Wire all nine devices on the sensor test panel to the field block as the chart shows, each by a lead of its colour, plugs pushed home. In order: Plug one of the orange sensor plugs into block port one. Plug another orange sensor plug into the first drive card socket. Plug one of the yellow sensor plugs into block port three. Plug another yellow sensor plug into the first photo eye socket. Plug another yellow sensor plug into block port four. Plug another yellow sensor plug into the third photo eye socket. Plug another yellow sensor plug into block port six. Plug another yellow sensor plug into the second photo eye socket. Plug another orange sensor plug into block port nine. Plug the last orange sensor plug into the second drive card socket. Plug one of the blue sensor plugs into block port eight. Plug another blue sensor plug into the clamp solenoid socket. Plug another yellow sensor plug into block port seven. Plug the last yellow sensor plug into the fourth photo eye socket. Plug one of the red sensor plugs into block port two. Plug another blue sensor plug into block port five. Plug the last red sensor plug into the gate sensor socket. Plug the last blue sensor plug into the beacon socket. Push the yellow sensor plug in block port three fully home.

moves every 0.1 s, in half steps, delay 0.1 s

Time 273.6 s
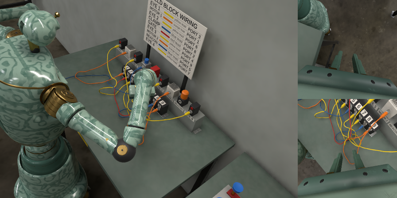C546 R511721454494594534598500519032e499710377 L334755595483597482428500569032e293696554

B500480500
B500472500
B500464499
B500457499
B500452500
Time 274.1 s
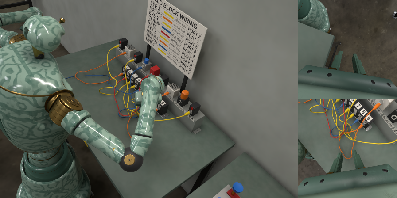C546 R518721444494594534598500519032e506710367 L341755586483597482428500569032e300696544

B500447500
B500443499
B500441499
B500440500
B500441500
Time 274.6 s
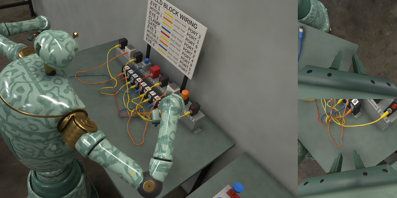C546 R537721418494594534598500518032e523710344 L361754560483597482428500569032e318696521

B500442499
B500445499
B500449499
B500454500
B500460500
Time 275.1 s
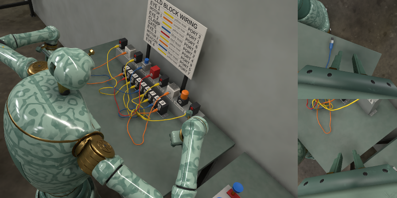C546 R555721394494594534598500518032e541710320 L380754537483597483428500569032e336696498

B500468500
B500476499
B500484499
B500492500
hold
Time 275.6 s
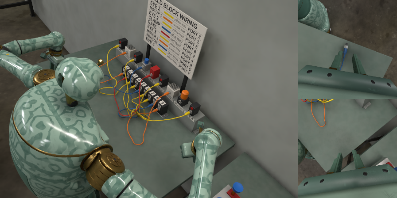C546 R564721383494594534598500518032e551710307 L388754526483597483428500569032e346696485

hold
hold
hold
L502508498500498500500
L502518498
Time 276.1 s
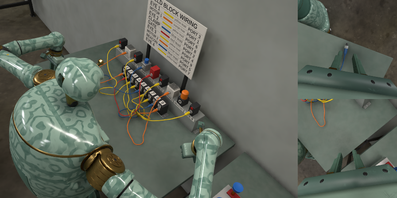C546 R564721384494594534598500518032e551710307 L388754526483597482428500569032e346696485

L502530498500498500500
L502540498500496500500
L502548498
L500550498e502518502
L498544500502500498500
